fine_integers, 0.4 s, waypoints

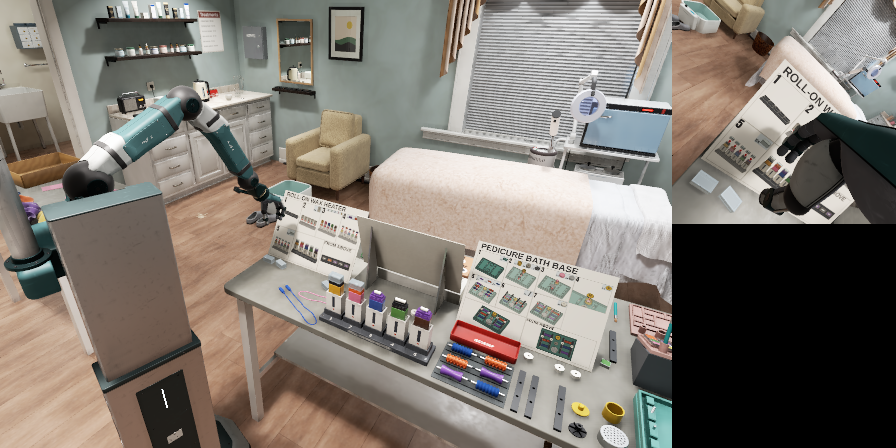R 162 -605 225, -2 0 -100, 17 -98 0, 46, tips 15 16 124, 21 77 125, 4 78 125. Base. Camera -1082 151 958, 66 -59 -46, -66 -75 1
16159,-60503,22501,31276,2753,-373,4646,1454,1620,12420,2142,7726,12523,432,7804,12515,0,0,0

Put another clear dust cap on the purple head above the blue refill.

19393,-60325,6686,31179,3536,-282,4665,1464,1600,12421,2138,7732,12520,436,7832,12510,-1,0,0
